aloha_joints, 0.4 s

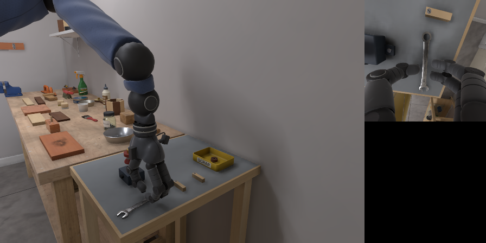R joints 117 0 107 126 59 12 -99, 444 -637 24, -1 -1 -100, -44 -90 1, 22, tips 0 -23 159, 15 22 160, -15 21 160. Torso joints 613. Base. Camera -61 -886 405, 92 27 -29, 29 -96 1
[2.042, 0.005, 1.876, 2.204, 1.037, 0.207, -1.733, 0.14, 0.000, -0.023, 0.159, 0.015, 0.022, 0.160, -0.015, 0.021, 0.160, 0.613, 0.000, 0.000, 0.000]

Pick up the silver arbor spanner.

[2.004, -0.022, 1.891, 2.209, 1.010, 0.165, -1.718, 0.15, 0.000, -0.022, 0.159, 0.015, 0.022, 0.160, -0.015, 0.021, 0.160, 0.613, 0.000, 0.000, 0.000]
